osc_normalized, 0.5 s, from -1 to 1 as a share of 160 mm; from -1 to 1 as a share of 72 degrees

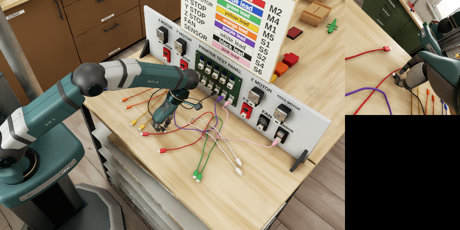R 230 486 21, -11 1 -99, -18 -98 0, 8, tips 15 31 124, 15 64 125, 7 43 74. Base. Camera 779 20 1009, -45 43 -78, 70 72 -1

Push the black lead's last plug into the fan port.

[0.003, 0.002, -0.056, 0.000, 0.000, 0.000, 0.90, -0.001, 0.040, -0.001, 0.007, -0.038, -0.001, 0.000, 0.000, 0.000, 0.000, 0.000, 0.000]
